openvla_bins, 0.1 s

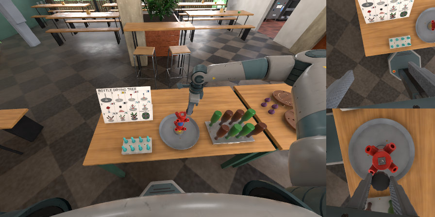R 167 12 692, 0 64 77, 19 -75 63, 40. L -385 -162 258, 0 64 77, 100 -6 5, 128. Base. Camera 818, 0 -64 -77

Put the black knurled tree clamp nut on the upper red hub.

121 128 130 128 128 128 53 128 128 128 128 128 128 255 128 128 128
